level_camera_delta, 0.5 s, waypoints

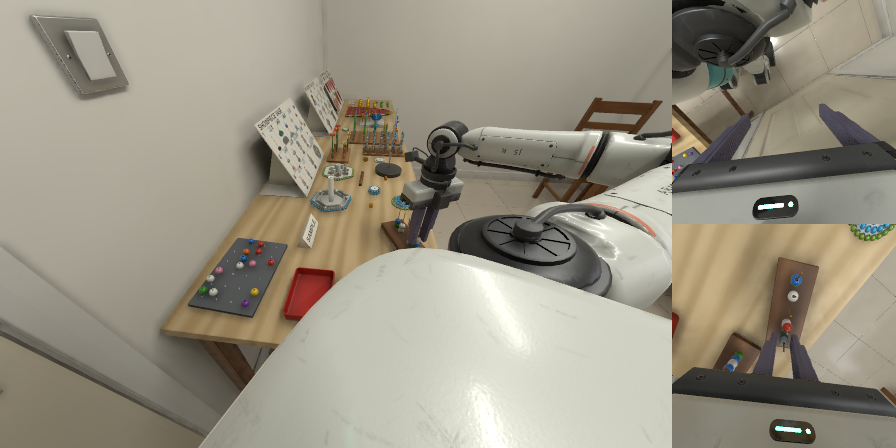R 217 416 450, 0 100 0, 95 0 32, 24. L -251 197 -269, 0 100 0, -50 0 -87, 128. Base. Head -60 39. Camera 487, 0 63 77, 100 0 0

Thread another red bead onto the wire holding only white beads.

R500463500 L500500500 B500500500
